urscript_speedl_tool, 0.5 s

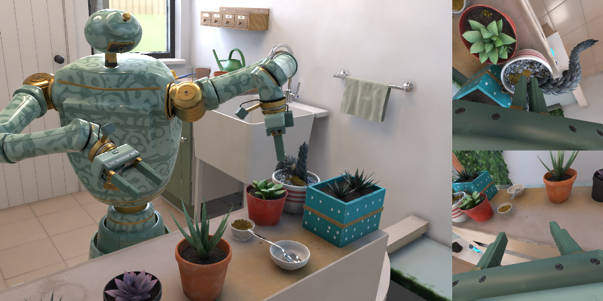R -168 393 838, 81 41 -42, -46 1 -89, 74. L 160 356 986, 23 97 -2, 14 -1 99, 6. Camera 476, 1 33 94, 100 -4 0

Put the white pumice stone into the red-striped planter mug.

speedl(in_tool([0.000, 0.000, 0.000, 0.00, 0.00, 0.00]), a=5) # right
rq_move(84) # right
speedl(in_tool([0.002, 0.000, 0.066, -0.07, -0.16, -0.29]), a=5) # left
rq_move(239) # left
